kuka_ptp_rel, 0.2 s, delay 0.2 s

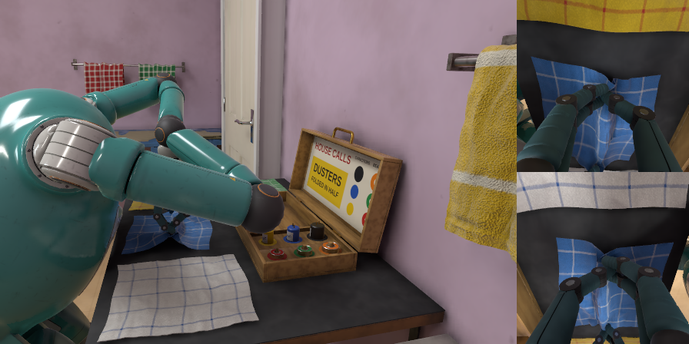R joints 87 38 -52 144 86 -113 -50, 270 -71 52, 0 0 -100, -98 20 0, 0, tips 0 10 140, 12 7 143, -12 8 144. L joints 125 60 -96 142 -88 70 93, 308 105 41, -1 0 -100, 97 -22 -1, 0, tips 0 5 145, 12 0 146, -12 -5 147. Torso joints 387. Base. Camera 80 -899 413, 44 86 -25, 89 -45 2

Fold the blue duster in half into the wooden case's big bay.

R: PTP_REL {A1 2.27, A2 1.63, A3 -0.08, A4 -0.66, A5 2.04, A6 1.63, A7 -0.69}
L: PTP_REL {A1 1.29, A2 0.70, A3 1.14, A4 -0.82, A5 2.68, A6 0.78, A7 -1.61}
